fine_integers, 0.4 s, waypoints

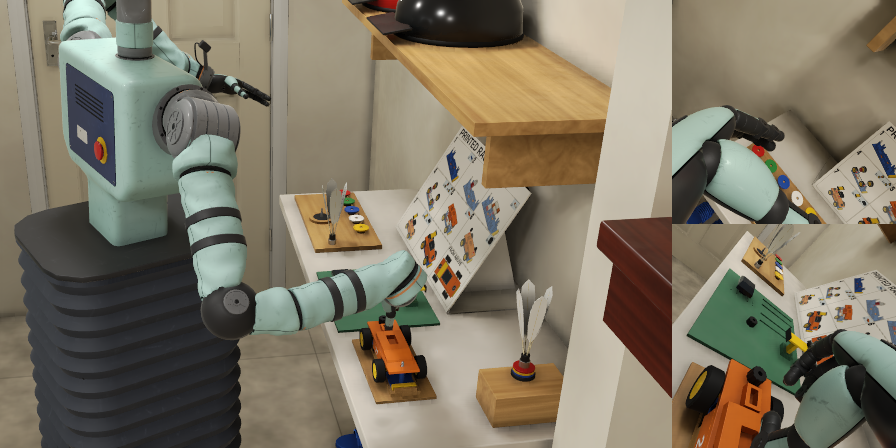R 310 -397 890, 11 16 -98, 67 72 19, 17, tips 14 18 91, 14 59 92, 6 36 63. L 428 297 1106, 35 -90 -25, -84 -42 34, 81, tips 13 10 103, 18 -89 104, 3 -89 105. Base. Camera -619 -1516 1747, 53 74 -42, 82 -57 3
30993,-39667,89013,11279,28715,2991,1704,1411,1810,9085,1402,5921,9179,554,3628,6275,42755,29683,110610,18050,-8086,10864,8060,1270,1027,10333,1781,-8898,10428,341,-8947,10526,0,0,0

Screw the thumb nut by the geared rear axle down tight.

31463,-38643,88782,2725,30282,2091,1633,1409,1928,9086,1402,5917,9078,554,3628,6175,42767,29678,110589,18056,-8091,10859,8060,1268,1025,10334,1784,-8896,10429,341,-8945,10527,0,-3,-1
